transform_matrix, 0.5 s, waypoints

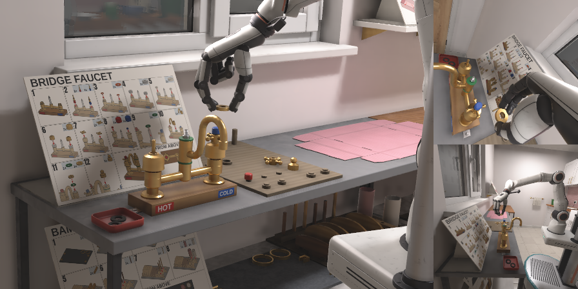R 618 227 206, 1 1 -100, 46 89 1, 27, tips 22 41 177, 33 91 177, 9 88 178, -15 61 80, -31 60 72. Base. Camera -927 921 559, 88 -39 -26, -39 -92 4
matrix: -0.888 0.459 0.007 0.618 0.459 0.888 0.008 0.227 -0.003 0.011 -1.000 0.206; gripper: 0.027; thumb: 0.022 0.041 0.177; index: 0.033 0.091 0.177; middle: 0.009 0.088 0.178; ring: -0.015 0.061 0.080; little: -0.031 0.060 0.072
base: 0.000 0.000 0.000

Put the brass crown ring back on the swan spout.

matrix: -0.886 0.464 -0.011 0.554 0.464 0.886 0.011 0.326 0.015 0.005 -1.000 0.211; gripper: 0.012; thumb: 0.022 0.048 0.174; index: 0.033 0.088 0.177; middle: 0.009 0.084 0.176; little: -0.030 0.059 0.073
